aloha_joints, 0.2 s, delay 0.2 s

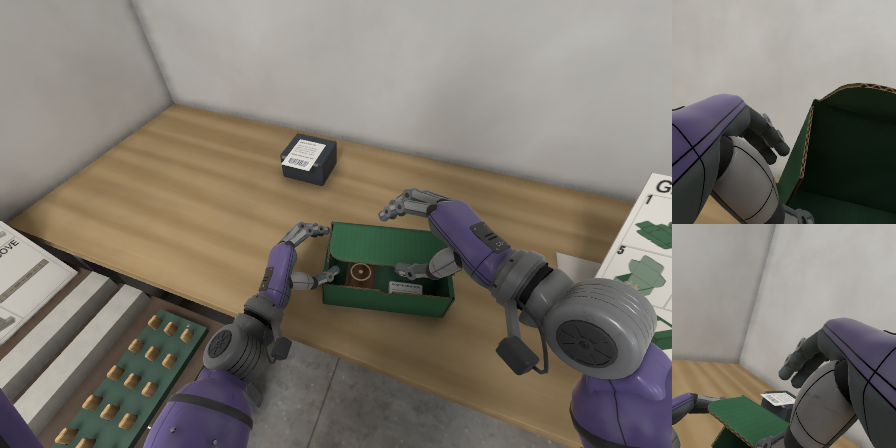R joints 26 31 -22 132 52 -41 5, 416 0 232, 25 66 -71, 66 42 62, 60, tips 15 9 124, 21 84 126, 4 84 125, -12 85 122. L joints 1 -2 2 106 121 -18 -75, 460 114 108, 71 -62 -33, -67 -45 -59, 57, tips 17 -12 124, 21 -84 125, 4 -84 125, -13 -85 122. Torso joints 466. Base. Camera 145 19 571, 63 16 -76, 24 -97 0
[0.020, -0.028, 0.036, 1.853, 2.117, -0.316, -1.301, 0.60, 0.017, -0.012, 0.124, 0.021, -0.084, 0.125, 0.004, -0.084, 0.125, -0.013, -0.085, 0.122, 0.455, 0.541, -0.380, 2.300, 0.910, -0.722, 0.082, 0.63, 0.015, 0.009, 0.124, 0.021, 0.084, 0.126, 0.004, 0.084, 0.125, -0.012, 0.085, 0.122, 0.466, 0.000, 0.000, 0.000]

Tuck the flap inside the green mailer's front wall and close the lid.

[0.023, -0.034, 0.043, 1.846, 2.119, -0.326, -1.310, 0.67, 0.011, -0.005, 0.123, 0.021, -0.084, 0.125, 0.004, -0.084, 0.125, -0.013, -0.085, 0.122, 0.548, 0.522, -0.382, 2.252, 0.935, -0.799, 0.137, 0.63, 0.014, 0.009, 0.125, 0.021, 0.085, 0.126, 0.004, 0.084, 0.125, -0.012, 0.084, 0.122, 0.466, 0.000, 0.000, 0.000]
